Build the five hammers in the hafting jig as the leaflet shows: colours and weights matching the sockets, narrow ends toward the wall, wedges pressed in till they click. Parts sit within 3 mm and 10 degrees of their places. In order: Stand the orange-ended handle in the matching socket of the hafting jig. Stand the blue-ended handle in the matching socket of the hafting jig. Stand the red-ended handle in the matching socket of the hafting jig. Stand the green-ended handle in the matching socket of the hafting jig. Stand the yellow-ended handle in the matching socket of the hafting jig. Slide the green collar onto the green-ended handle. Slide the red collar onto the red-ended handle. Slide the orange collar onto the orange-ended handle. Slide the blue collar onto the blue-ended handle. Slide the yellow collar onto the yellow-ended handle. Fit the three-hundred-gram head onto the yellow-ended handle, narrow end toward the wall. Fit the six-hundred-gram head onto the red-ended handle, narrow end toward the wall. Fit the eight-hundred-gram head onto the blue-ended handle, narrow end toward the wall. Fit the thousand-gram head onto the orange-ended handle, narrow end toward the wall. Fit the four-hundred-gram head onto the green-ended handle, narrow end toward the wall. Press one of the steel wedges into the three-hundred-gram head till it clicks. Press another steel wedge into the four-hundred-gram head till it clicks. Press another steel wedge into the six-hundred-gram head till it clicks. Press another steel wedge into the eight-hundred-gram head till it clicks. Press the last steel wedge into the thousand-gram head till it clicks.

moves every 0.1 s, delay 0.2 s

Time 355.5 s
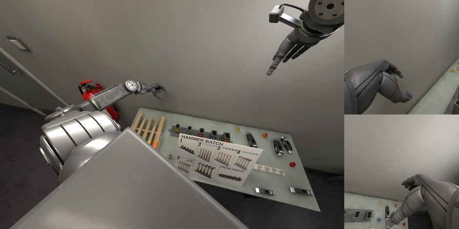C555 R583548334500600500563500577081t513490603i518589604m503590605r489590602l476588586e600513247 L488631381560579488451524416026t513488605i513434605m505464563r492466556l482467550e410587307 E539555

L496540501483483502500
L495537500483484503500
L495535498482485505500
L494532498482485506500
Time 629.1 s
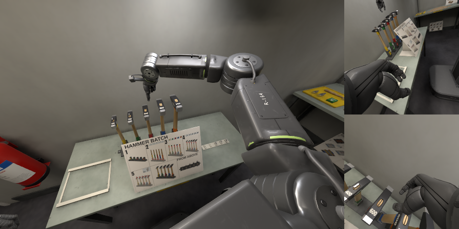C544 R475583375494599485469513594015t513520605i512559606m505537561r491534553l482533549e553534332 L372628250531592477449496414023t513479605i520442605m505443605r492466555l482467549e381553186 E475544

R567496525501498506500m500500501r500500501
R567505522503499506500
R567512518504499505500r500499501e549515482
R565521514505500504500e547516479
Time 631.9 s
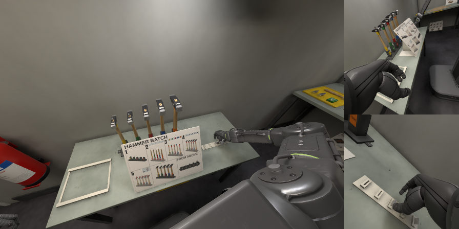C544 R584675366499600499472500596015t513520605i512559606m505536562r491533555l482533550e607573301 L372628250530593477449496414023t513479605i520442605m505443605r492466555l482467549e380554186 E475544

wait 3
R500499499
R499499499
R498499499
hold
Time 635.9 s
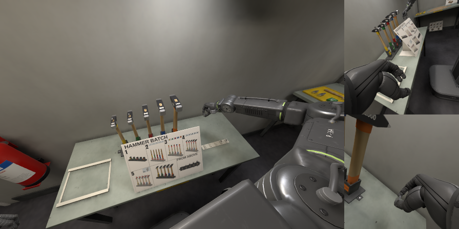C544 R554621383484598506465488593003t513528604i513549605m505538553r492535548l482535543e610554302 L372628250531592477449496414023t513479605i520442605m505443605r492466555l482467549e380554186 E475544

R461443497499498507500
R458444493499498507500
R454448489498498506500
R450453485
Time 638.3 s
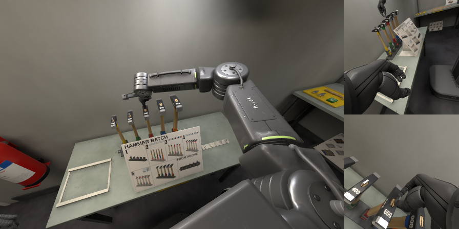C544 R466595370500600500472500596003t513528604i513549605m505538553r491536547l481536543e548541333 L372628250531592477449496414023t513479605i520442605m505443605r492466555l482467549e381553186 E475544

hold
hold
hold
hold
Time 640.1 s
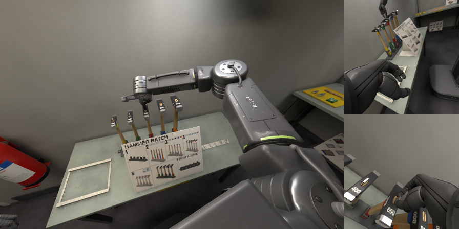C544 R467597369500600500478500598003t513528604i513549605m505538553r491536547l481536543e547539333 L372628250531592477449496414023t513479605i520442605m505443605r492466555l482467549e381553186 E475544

R501500500
hold
hold
hold
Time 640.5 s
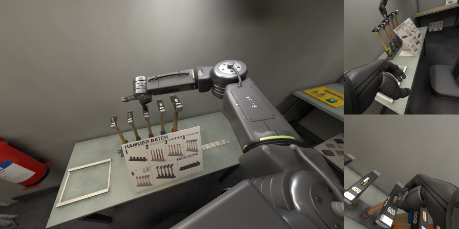C544 R467598369500600500478500598003t513528604i513549605m505538553r491536547l481536543e547539333 L372628250531592477449496414023t513479605i520442605m505443605r492466555l482467549e381553186 E475544

R502500499
R502501499
R502502499
R501503499
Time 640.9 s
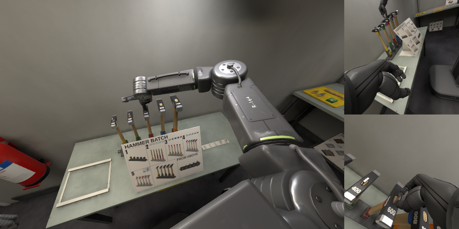C544 R467598369500600500478500598003t513528604i513549605m505538553r491536547l481536543e547539333 L372628250531592477449496414023t513479605i520442605m505443605r492466555l482467549e381553186 E475544

R501504499
R501504500
R502504500
hold
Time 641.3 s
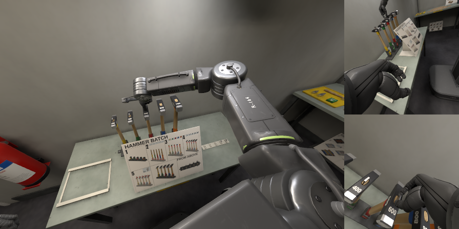C544 R467599369500600500478500598003t512528604i513549605m505538553r491536547l481536543e547540333 L372628250531592477449496414023t513479605i520442605m505443605r492466555l482467549e381553186 E475544

hold
Rt502513496i502488496
R502501500t501506498i501494498
R502500500t500499500i500501500
hold
R502498500t500499500i500502500
R502488500500500501500t500498500
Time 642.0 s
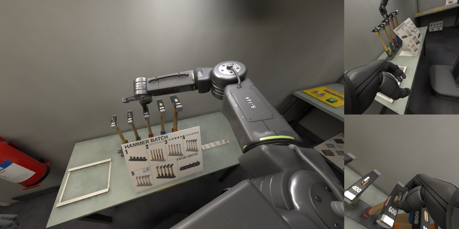C544 R467599369500600500478500598005t512526604i513550605m505538553r491536547l481536543e547540333 L372628250531592477449496414023t513479605i520442605m505443605r492466555l482467549e381553186 E475544

R505475502500500502500t500497500i499503500e505481497
R515462511498500505500t500494500i499507500m500500503r500498502l500500502e517473495
R528457521496500508500m500499506r500498505l500498504
R542460531494500512500t500497500m500499503r500498505l501498505
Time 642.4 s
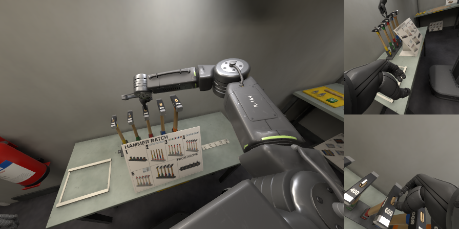C544 R468594369499600500478500598009t512524604i513553605m505538553r491536547l481536543e548538333 L372628250531592477449496414023t513479605i520442605m505443605r492466555l482467549e381553186 E475544

R552469536494499514500m500498504r500500503l501499503
R559481538495499514500m500499503r500500502
R562491537497499513500m500499503r500500502l500500501
R564501533498499511500m500500502
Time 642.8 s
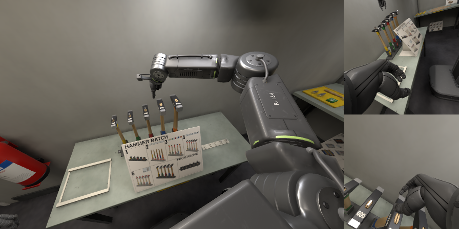C544 R481581379486599494477503597015t512520604i512558605m505536559r491534552l482534547e561533331 L372628250531592477449496414023t513479605i520442605m505443605r492466555l482467549e381553186 E475544

R564508529500499510500r500500502l500500501
R565516525501499508500m500501501l500500501
R565523521503500506500m500501501
R564529516504500504500e535518482
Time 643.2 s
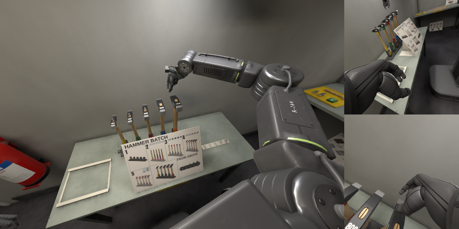C544 R502581391473596491475502597015t512520604i512559605m505536561r491533555l482534549e579540326 L372628250531592477449496414023t513479605i520442605m505443605r492466555l482467549e381553186 E475544

R562534511504500503500e532515481
R559538506504499501500m500500501
R557541503505499500500
R555544499505500499500
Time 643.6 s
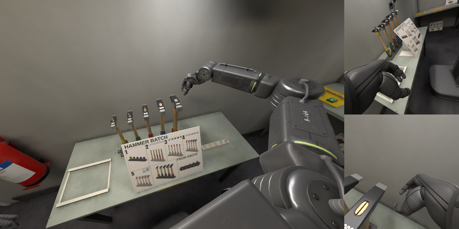C544 R521590396468595495475497597015t512520604i512559605m506536562r491533555l482534549e592546320 L372628250531592477449496414023t513479605i520442605m505443605r492466555l482467549e380553186 E475544

R553546496505500498500
R552547493504500496500
R550548491504500495500
R548549488503500495500
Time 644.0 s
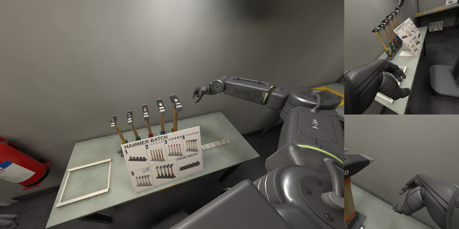C544 R542607396469595500474491596015t512520604i512559605m506536562r491533555l482534549e601551313 L372627250531592477449496414023t513479605i520442605m505443605r492466555l482467549e380553186 E475544

R547551485503500495500
R545551483503500494500
R544552482503500493500
R542552480502500493500
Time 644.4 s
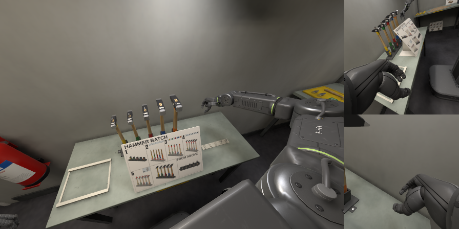C544 R558624392475597504473489596015t512520604i512559605m506536562r491533555l482534549e606555307 L372628250531592477449496414023t513479605i520442605m505443605r492466555l482467549e380553186 E475544

R541553478501500493500
R540552477500501492500
R539552476500501492500
R538552475499501492500
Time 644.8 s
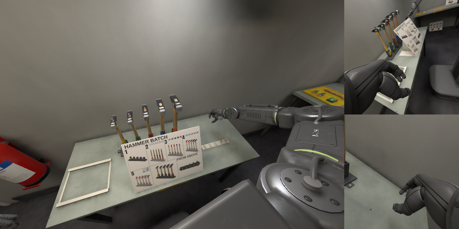C544 R573643386483598506472489595015t512520604i512559605m506536562r491533555l482534549e608559304 L372628250531592477449496414023t513479605i520442605m505443605r492466555l482467549e380553186 E475544

R537553473498500492500e500529491
R536553473497500492500
R534551473496500493500
R528543476496501494500
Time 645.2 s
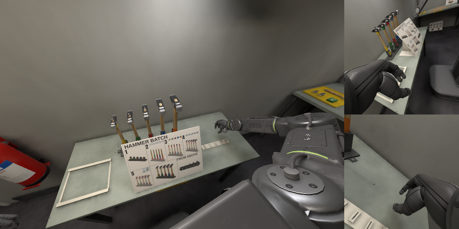C544 R585661377492600505472493596015t512520604i512559605m506536562r491533555l482534549e608565303 L372628250531593477449496414023t513479605i520442605m505443605r492466555l482467549e380554186 E475544

R521533481497501495500
R512519489
hold
R502502498
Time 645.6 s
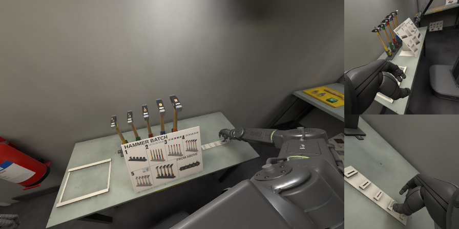C544 R594675370499600500473499596015t512520604i512559605m506536562r491533555l482534549e607576298 L371628250530593477449496414023t513479605i520442605m505443605r492466555l482467549e380554186 E475544

hold
hold
hold
hold
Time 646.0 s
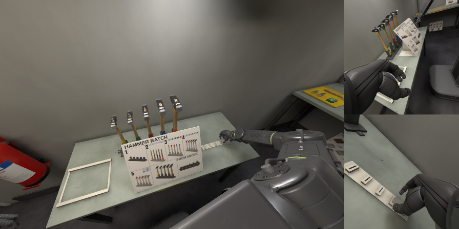C544 R595677369500600500473500596015t512520604i512559605m506536562r491533555l482534549e607578297 L372628250530592477449496414023t513479605i520442605m505443605r492466555l482467549e380554186 E475544

hold
R499499499
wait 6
R500500499
hold
hold
R500506499t500505500i500494500l501499501
R500511499500499500500
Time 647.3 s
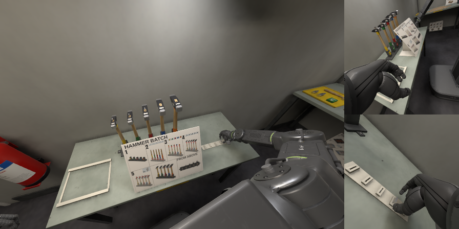C544 R595676369500600500473500596015t512520604i512559605m506536562r491533555l482534549e607578298 L372628250530592477449496414023t513479605i520442605m505443605r492466555l482467549e380554186 E475544

R500511499t501505500i501494500
Rt501504500i501494500
R501501499500500500500t500504500i501494500
Rt500504500i501494500
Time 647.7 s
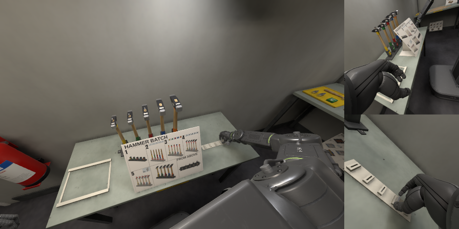C544 R595679369500600500472500596008t512524604i513553606m506536562r491533555l482533550e606581297 L372628250531592477449496414023t513479605i520442605m505443605r492466555l482467549e380554186 E475544

Rt500502499i500496498
Rt500506498i501491497m500500499r500500499l500500499
Rt501511496i502486494m500500497r500500497l500500498
R500498499t501513496i502486495l501500498
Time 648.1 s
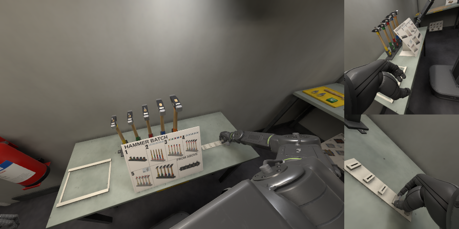C544 R595680369500600500472500596004t513527605i513550606m506536562r491533555l482533550e606582297 L372628250531592477449496414023t513479605i520442605m505443605r492466555l482467549e380554186 E475544

R499488500m500500497l501500498
R495478502500500501500m500500497r500500498l501500498
R482470508501499503500r500500498
R467467514501498506500m500500497r500500498l500500498
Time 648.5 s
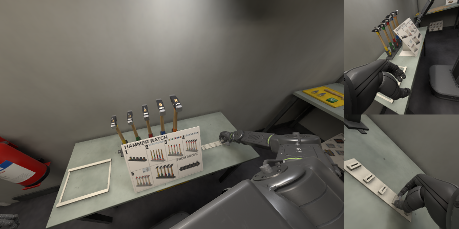C544 R594679369500600500472500596003t513527604i513549606m506536559r491533553l483533548e606581297 L372628250530592477449496414023t513479605i520442605m505443605r492466555l482467549e380554186 E475544

R455464520500496508500
R451461522499496508500m500500497r500500498l500500498e492473521
R451457521498496508500e491472521
R453454520498496507500e492473518
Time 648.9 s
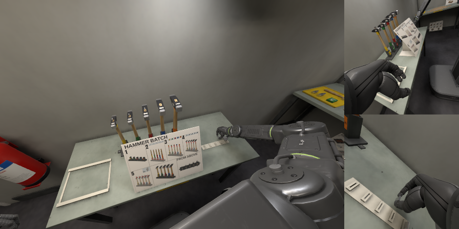C544 R585668373494600501470498595003t513527604i513549605m506537556r492533550l482533546e607571302 L371628250530592477449496414023t513479605i520442605m505443605r492466555l482467549e380554187 E475544

R456450518498496507500t502513496m500501498r500501499l500501499e495476512
R457448516497496506500
R460445514496496506500
R461443513496497505500
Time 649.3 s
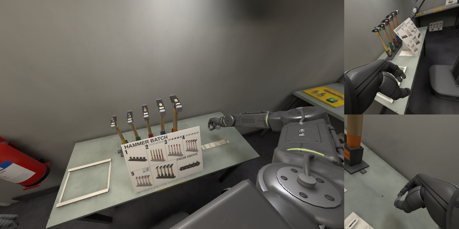C544 R571656380487599498466497594003t513527604i513549605m506537554r492533549l482533544e604562308 L372628250531592477449496414023t513479605i520442605m505443605r492466555l482467549e380554186 E475544

R464441511496497504500r500501499l500501499
R465440509495497503500
R467439505495497502500
R467439503495498501500
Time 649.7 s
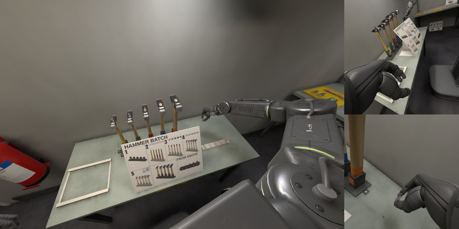C544 R555634386480598493462499593003t513527604i513549605m506538553r492534548l482534543e604556309 L372628250531592477449496414023t513479605i520442605m505443605r492466555l482467549e380553186 E475544

R468438500495499500500r500501499e492482508 Le499501500
R466438498495499499500
R465440495496500497500
R462443492497500496500
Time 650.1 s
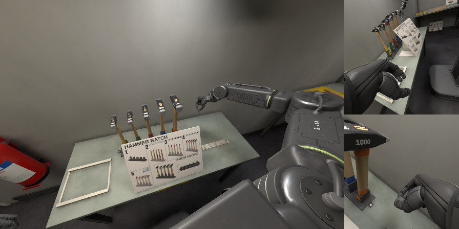C544 R544613387479597487460504592003t513527604i513549605m506538553r492535547l482535543e602551311 L372628250530592477449496414023t513479605i520442605m505443605r492466555l482467549e380553186 E475544

R457447489499501494500
R452452486500502494500
R446460484502503493500e470476519
R442469483504504492500e465476520
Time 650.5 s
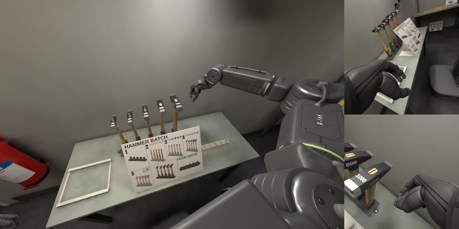C544 R531593385483597483461509592003t513527604i513549605m506538553r492536547l482535543e598545315 L372628250530592477449496414023t513479605i520442605m505443605r492466555l482467549e380553186 E475544

R437480483506504492500e457476522
R435491483508505492500e451480522
R436505485509505493500e448486521
R441515487509504494500e447493519
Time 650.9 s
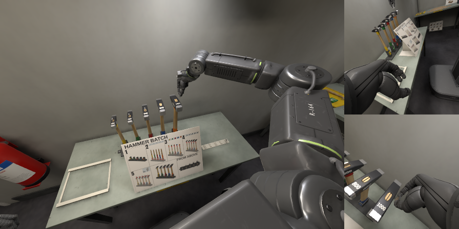C544 R514583381491599486465509593003t513527604i513549605m506538553r492536547l482535543e587537322 L372628250530592477449496414023t513479605i520442605m505443605r492466555l482467549e380553186 E475544

R456522491507503497500
R472523494505502498500
R488516497
R497508498
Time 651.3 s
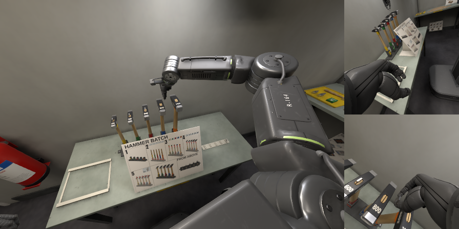C544 R491586376500600497471502596003t513527604i513549605m506538553r492536547l482535543e570533329 L372628250531592477449496414023t513479605i520442605m505443605r492466555l482467549e381553186 E475544

hold
hold
hold
hold
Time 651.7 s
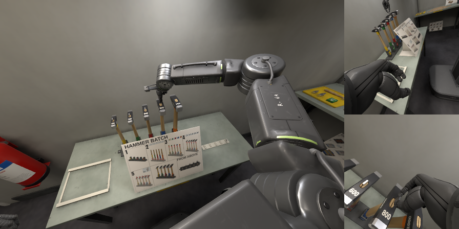C544 R487590376500600500472500596003t513527604i513549605m506538553r492536547l482535543e566534330 L372628250531592477449496414023t513479605i520442605m505443605r492466555l482467549e381553186 E475544

hold
R503499500
hold
R503499500
hold
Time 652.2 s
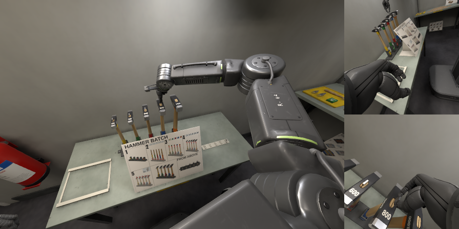C544 R488590376500600500472500596003t513527604i513549605m506538553r492536547l482535543e566534330 L372628250531592477449496414023t513479605i520442605m505443605r492466555l482467549e381553186 E475544

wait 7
R502501498
R502502496501502501500
R502504496502503501500
R501505497
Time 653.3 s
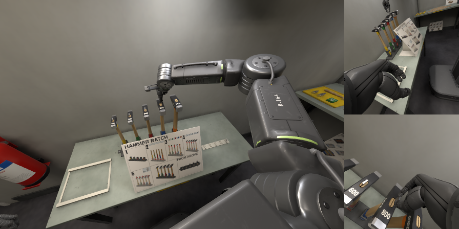C544 R488590376500600500472500596003t513527604i513549605m506538553r492536547l482535543e567535330 L372628250531592477449496414023t513479605i520442605m505443605r492466555l482467549e381553186 E475544

R501506498
R501506499
R502505499
hold
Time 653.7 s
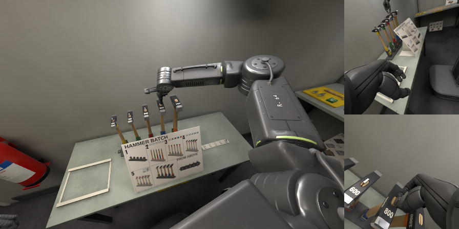C544 R488592375499600501475498597003t513527604i513549605m506538553r492536547l482535543e567535330 L372628250531592477449496414023t513479605i520442605m505443605r492466555l482467549e381553186 E475544

R502500499
hold
hold
hold
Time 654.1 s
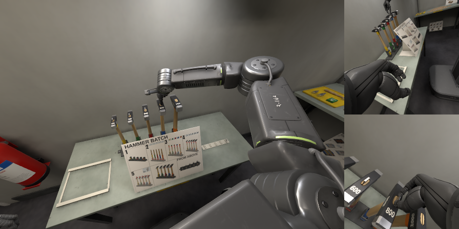C544 R488593375499600501474499597003t513527604i513549605m506538553r492536547l482535543e567536330 L372628250531592477449496414023t513479605i520442605m505443605r492466555l482467549e381553186 E475544

R501501500
R501502499
R501503499
R502504499
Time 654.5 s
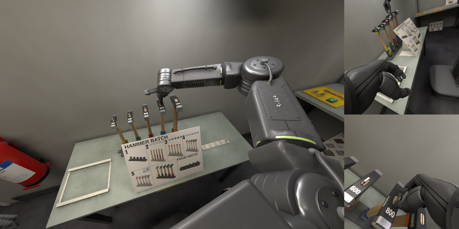C544 R488593375499600501474499597003t513527604i513549605m506538553r492536547l482535543e567536330 L372628250531592477449496414023t513479605i520442605m505443605r492466555l482467549e381553186 E475544

R502505500
R502505500
hold
hold
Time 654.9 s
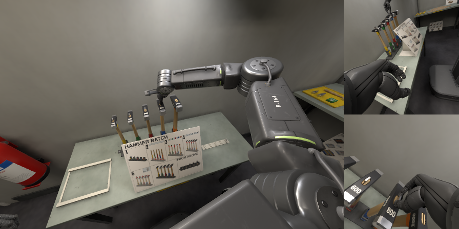C544 R488594375499600502474498597003t513527604i513549605m506538553r492536547l482535543e567536330 L372628250531592477449496414023t513479605i520442605m505443605r492466555l482467549e381553187 E475544

Rt501512496i502488495
R502501500t500506498i501494498
R502500500t500499500i500501500
hold
R502498500t500499500i500502500
R505490501499500501500t500498500
R512480505499499503500t500497500i499503500
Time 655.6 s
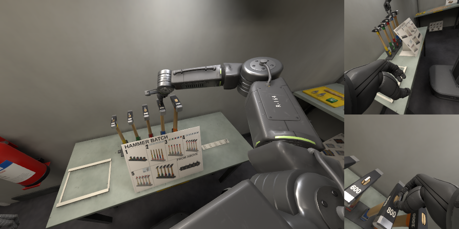C544 R488594375499600501474499597005t513526604i513550605m506538553r492536547l482535543e567536330 L372628250531592477449496414023t513479605i520442605m505443605r492466555l482467549e381554186 E475544

R528474513497496509500t500493500i499508500m500500502r500498502l501498502e533496489
R546476521496493515500t500495500m500499506r500499505l500499504e552505482
R560483528497491519500t500498500m500499504r500499504e560513477
R567492530498490520500m500498504l500500502
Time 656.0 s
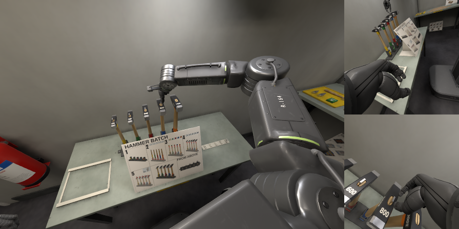C544 R490590376498600500474499597009t513523604i513552605m506538553r492536547l482535543e571535329 L372628250531592477449496414023t513479605i520442605m505443605r492466555l482467549e381553186 E475544

R567505529501491518500m500499503r500500502l500500501
R565516526503492516500l500500501
R560530521505494513500m500500502r500500502l500500501
R556539515507496509500r500500502l500500501
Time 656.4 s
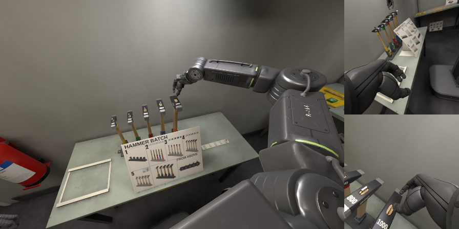C544 R508585385477597495464496593015t513520604i512559605m506536558r492534551l482533546e591541320 L372628250531593477449496414023t513479605i520442605m505443605r492466555l482467549e380554186 E475544

R551548509507498505500m499500502r500500503l501499503
R547553504508500502500m499501501
R543557499508501499500
R540559495508503497500m500501501
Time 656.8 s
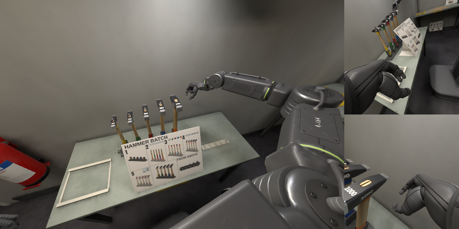C544 R530597392463593500459484590015t513520604i512559605m506535561r492534554l482533548e601550313 L372628250531592477449496414023t513479605i520442605m505443605r492466555l482467549e380554186 E475544

R538559492507503495500
R537559490506504494500
R537559488505504493500
R538558487504505492500
